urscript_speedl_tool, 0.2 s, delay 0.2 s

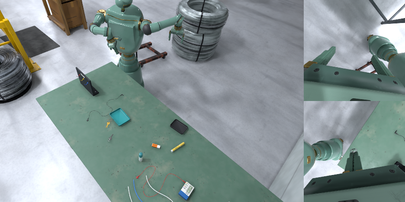R -251 1054 1449, 31 95 0, 1 0 -100, 1. L 284 1003 1612, 0 100 0, -95 0 31, 110. Base. Camera 1305, 4 76 65, 100 -6 0

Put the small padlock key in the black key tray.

speedl(in_tool([0.000, 0.000, 0.000, 0.00, 0.00, 0.00]), a=5) # right
rq_move(254) # right
speedl(in_tool([0.000, 0.000, 0.000, 0.00, 0.00, 0.00]), a=5) # left
rq_move(0) # left
set_base([0.081, 0.181, -0.02])
